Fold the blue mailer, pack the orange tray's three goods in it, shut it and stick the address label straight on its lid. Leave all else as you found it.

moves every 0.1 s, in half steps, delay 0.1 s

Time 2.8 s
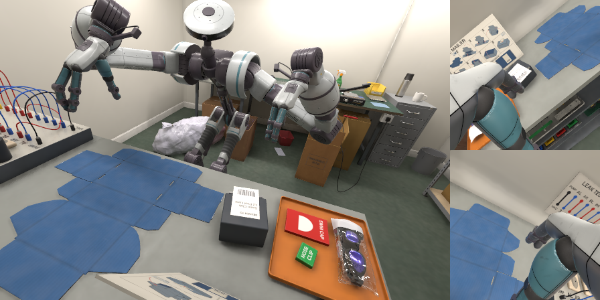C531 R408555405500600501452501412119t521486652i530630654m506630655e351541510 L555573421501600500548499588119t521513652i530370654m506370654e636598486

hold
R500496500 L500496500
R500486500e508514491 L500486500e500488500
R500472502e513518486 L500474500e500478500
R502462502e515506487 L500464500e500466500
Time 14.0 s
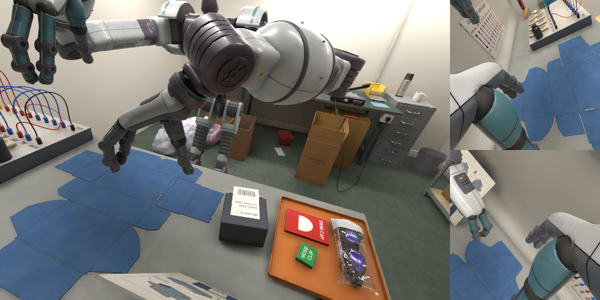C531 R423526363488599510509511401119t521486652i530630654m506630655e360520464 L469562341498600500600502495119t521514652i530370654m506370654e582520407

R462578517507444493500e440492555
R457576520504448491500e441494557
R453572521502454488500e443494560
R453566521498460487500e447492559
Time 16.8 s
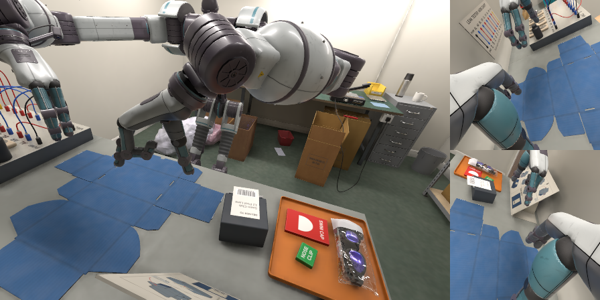C531 R401559372500600500572500431119t521486652i530630654m506630655e337516490 L469562341498600500600502495085t521514652i522371653m508446593e581520407

R498576461t500507501i500493501m500493500 L478576469t500493501i500515502
R498598449t500510501i500490501m500490500e527542469 L470598459t500490501i500515501e449538488
R495596446498500500500t500511500i500490500m500489500e527538469 L468596457t500490501i500511500e447534487
R495588452t500510500i500490500m500489500e528538471 L473590462t500490500i500510500e447534489
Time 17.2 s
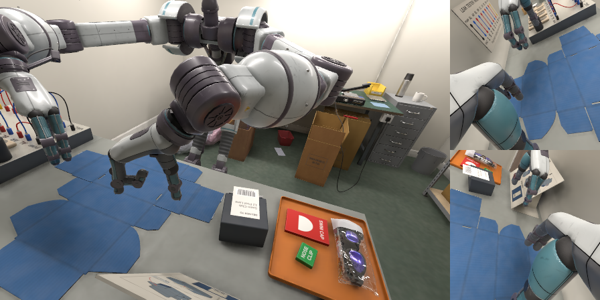C531 R400577362500600501572500431102t522497653i530619655m506620654e342524484 L463580333498600501600502495066t522504653i521389655m508446593e572528405

R498586461t500510500i500490500m500489500e530540471 L478586469498500500500t500489500i500510495e446538493
R497578465t500506500i500496500m500495500 L482576470t500489500i501511489e450534496
R495574466t500505500i500496500m500495500 L483576472t500491499i502510484e452532496
R494570470t500503500i500499500m500499500 L487572475t501490493i503509485e458530497
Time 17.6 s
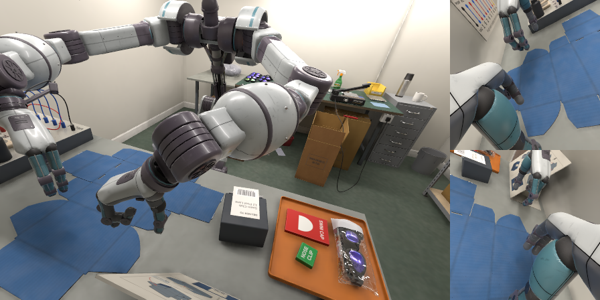C531 R399594354500600500573500431084t522506653i530611655m506610654e349532478 L459597327498600501600502495045t522491653i523404644m508446593e560535404

R493564474t500508500i500496500m500497500 L490566478t501489486i501503492e462528498
R492560478t500501500i500499500m500499500 L494558478t502489481i501503496
R493554482 L493554482t500495489i500501499
R498534489 L496534489t500496493
